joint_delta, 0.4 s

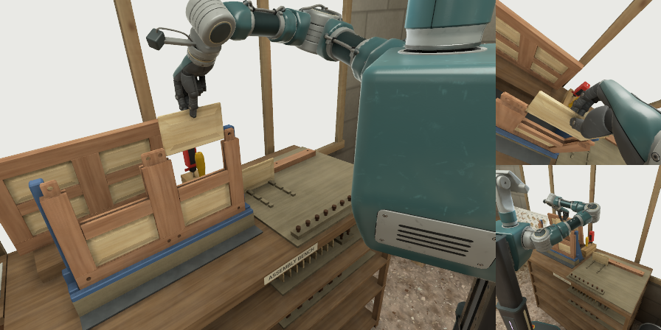R joints 110 43 -90 117 68 -100 93, 526 -123 400, 7 -3 -100, 91 -42 8, 3, tips 15 38 124, 24 56 125, 6 56 125, -10 43 56, -22 42 51. Torso joints 759. Base. Camera 69 388 567, 47 -77 -43, -87 -49 -8

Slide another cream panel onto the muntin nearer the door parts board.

R493499498498500499503497t502519493i498491496m499490495r500500500l500500500
